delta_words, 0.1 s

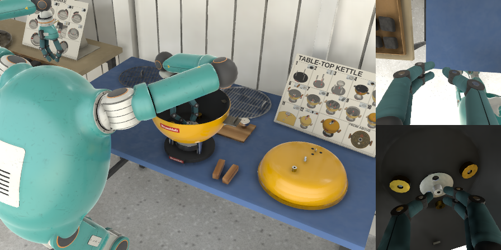R -3 857 1272, 36 89 -29, 86 -20 47, 19, tips 0 -19 146, 12 18 147, -12 16 147. L -566 736 1561, 1 100 0, 87 -1 -49, 14, tips 0 16 145, 12 -15 146, -12 -15 146. Base. Camera 987, 0 57 82, 100 1 0

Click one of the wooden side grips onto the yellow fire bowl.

R up 13 open 1t500499500i500500500m500501500 L right 0 open 1t500500500i500500500m500500500 B500500500
